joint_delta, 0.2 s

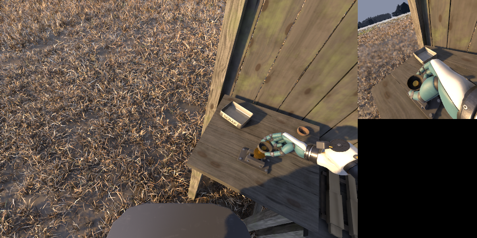R joints -15 63 94 118 -39 -7, 400 -371 135, 5 77 -64, 100 -7 -1, 29, tips 15 16 124, 15 75 125, 7 43 66, -10 41 59, -21 40 53. Torso joints 441. Base. Camera 66 -6 738, 63 1 -78, 1 -100 0

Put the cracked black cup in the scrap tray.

R498529532482524549485t501515498i501485497m500500498r500500499l500501498 B500500500
